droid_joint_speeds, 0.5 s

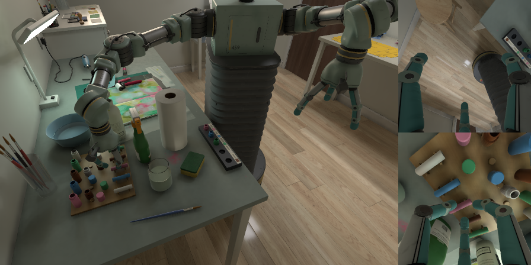R joints 82 57 -97 57 -112 91 -77, 536 -540 53, 0 1 -100, -65 -76 0, 36, tips 0 -26 147, 23 13 146, -22 13 147. L joints 110 21 -103 70 -107 112 -79, 586 131 287, 0 0 -100, 0 -100 0, 142, tips 0 82 147, 71 -41 147, -71 -41 147. Torso joints 326. Base. Camera 1094 -262 648, -76 4 -64, 6 100 0

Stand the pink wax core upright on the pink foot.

[-0.08, -0.04, 0.01, -0.07, 0.02, -0.07, 0.02, 0.74, 0.000, 0.000, 0.000, 0.000, 0.000, 0.000, 0.000, 0.000, 0.000, 0.00, 0.00, 0.00, 0.00, 0.00, 0.00, 0.00, 0.00, 0.000, 0.000, 0.000, 0.000, 0.000, 0.000, 0.000, 0.000, 0.000, 0.000, 0.000, 0.000, 0.000]
